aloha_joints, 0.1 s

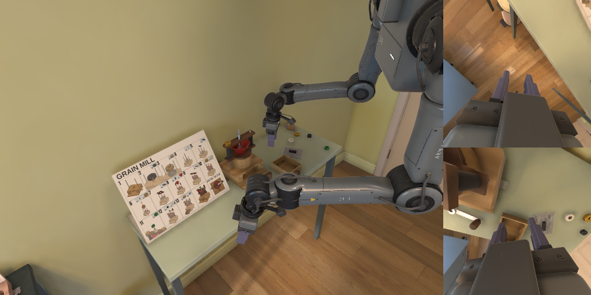R joints -1 10 7 84 -51 -79 49, 400 -303 130, 2 -2 -100, -10 -99 2, 49. L joints -8 -1 4 97 3 -74 -3, 435 270 167, 26 2 -97, 6 -100 0, 34. Torso joints 704. Base. Camera 300 790 908, 25 -77 -59, -96 -25 -9
[-0.146, -0.024, 0.062, 1.699, 0.051, -1.289, -0.054, 0.36, -0.023, 0.168, 0.124, 1.473, -0.882, -1.374, 0.853, 0.53, 0.704, 0.000, 0.000, 0.000]

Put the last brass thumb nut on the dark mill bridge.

[-0.147, -0.024, 0.061, 1.699, 0.051, -1.288, -0.054, 0.36, -0.060, 0.206, 0.203, 1.431, -0.831, -1.303, 0.870, 0.53, 0.704, 0.000, 0.000, 0.000]
